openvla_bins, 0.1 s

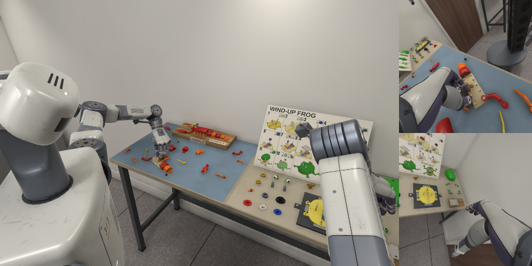R 327 166 503, 3 88 48, 96 -17 24, 96, tips 15 -12 123, 21 106 124, 4 106 125, -13 107 122, -28 104 102. L -209 114 1186, -9 91 39, -58 -37 72, 5, tips 15 -33 124, 16 -61 125, 6 -43 74, -10 -40 66, -21 -39 59. Base. Camera 685, -3 -88 -48

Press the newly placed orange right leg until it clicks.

128 128 128 128 128 128 255 128 128 128 128 128 128 128 128 128 128 128 128 128 128 128 128 129 128 128 128 128 14 128 128 128 128 128 128 128 128 128 128 128 128 128 128 128 128 128 128
